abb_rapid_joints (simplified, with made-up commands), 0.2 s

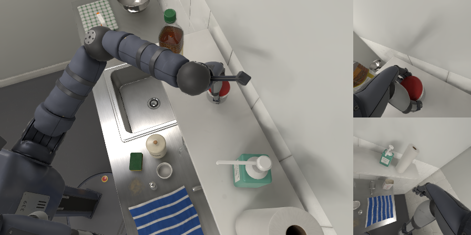R joints 155 6 -90 75 117 -100 71, 369 59 734, 0 0 -100, 100 0 0, 96, tips 15 -12 123, 21 106 124, 4 106 125, -13 107 122, -28 104 102. L joints -33 124 50 83 78 -103 113, 535 516 567, 30 -1 -95, 12 -99 4, 59, tips 15 -9 125, 21 -82 125, 4 -84 125, -13 -77 121, -28 -79 109. Torso joints 867. Camera 534 146 1176, -14 36 -92, 95 33 -1
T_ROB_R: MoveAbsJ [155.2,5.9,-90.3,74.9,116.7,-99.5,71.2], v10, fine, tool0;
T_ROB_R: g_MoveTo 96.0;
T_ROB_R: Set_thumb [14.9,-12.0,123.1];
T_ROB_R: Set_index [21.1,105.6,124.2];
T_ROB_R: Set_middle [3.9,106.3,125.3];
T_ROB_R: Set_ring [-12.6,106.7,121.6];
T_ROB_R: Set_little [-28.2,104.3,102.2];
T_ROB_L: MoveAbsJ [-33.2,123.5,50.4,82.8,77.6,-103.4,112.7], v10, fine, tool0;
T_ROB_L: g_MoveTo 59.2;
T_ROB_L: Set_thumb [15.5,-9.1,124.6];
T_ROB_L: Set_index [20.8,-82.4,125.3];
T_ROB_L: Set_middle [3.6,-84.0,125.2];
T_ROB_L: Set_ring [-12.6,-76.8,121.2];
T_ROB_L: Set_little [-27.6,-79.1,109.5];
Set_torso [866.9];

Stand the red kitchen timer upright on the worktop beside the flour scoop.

T_ROB_R: MoveAbsJ [155.2,6.0,-90.3,75.1,116.7,-99.4,71.3], v10, fine, tool0;
T_ROB_L: MoveAbsJ [-23.9,119.4,48.1,95.4,80.5,-104.4,110.6], v300, fine, tool0;
T_ROB_L: g_MoveTo 44.4;
T_ROB_L: Set_thumb [15.5,-30.1,121.6];
T_ROB_L: Set_index [20.2,-70.9,124.3];
T_ROB_L: Set_middle [4.0,-76.6,124.2];
T_ROB_L: Set_ring [-12.6,-75.8,121.2];
T_ROB_L: Set_little [-27.5,-78.9,109.5];
